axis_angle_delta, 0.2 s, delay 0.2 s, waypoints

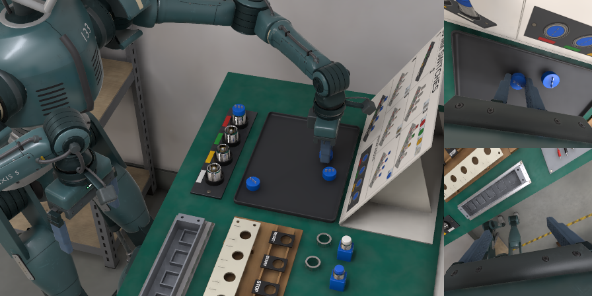R 379 -243 240, 0 0 -100, 0 -100 0, 110. L 540 329 25, 1 0 -100, 33 -94 0, 28. Base. Camera 1076 -783 1195, -44 58 -68, 82 57 -4

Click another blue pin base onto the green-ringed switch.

right position: 0.1 0.0 0.0
left position: -1.5 -0.5 4.1; rotation: 0.00 -0.01 -1.00 8.7; gripper: 1.7
base: 0.0 0.1 0.0
